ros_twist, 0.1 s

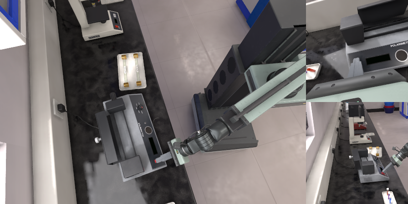R 359 -680 938, 18 -72 -67, -97 -24 -1, 0. Camera 418 -716 1855, -36 4 -93, 10 100 0

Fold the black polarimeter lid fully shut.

twist: {linear: {x: 0.000, y: 0.000, z: 0.086}, angular: {x: 0.00, y: 0.00, z: 0.00}}
gripper: {position: 0.000}
